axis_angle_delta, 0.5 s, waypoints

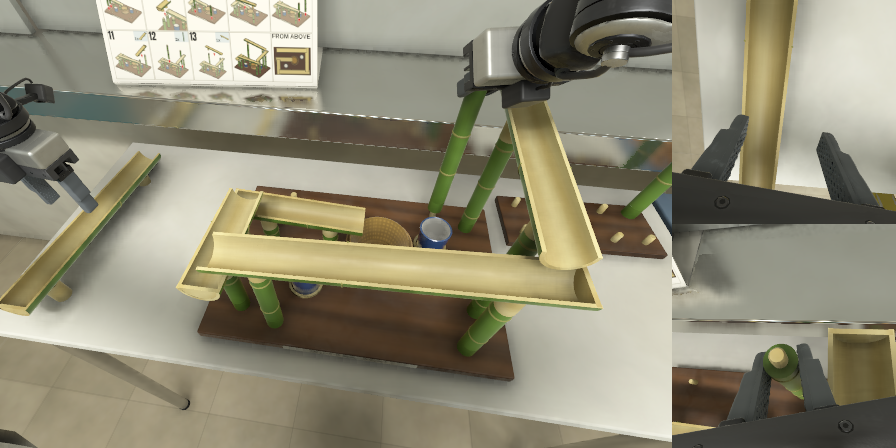R 550 -119 286, 69 19 -70, 26 -97 0, 25. L 409 478 130, 0 0 -100, -12 -99 0, 64. Base. Head 8 52. Camera 115 10 513, 62 8 -78, 14 -99 0

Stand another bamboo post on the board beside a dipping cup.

right position: 0.0 0.0 0.0; gripper: 0.0
left position: 0.1 2.3 -3.4; rotation: 0.07 0.01 1.00 6.0
base: 0.0 0.0 0.0
head: -0.1 -0.1
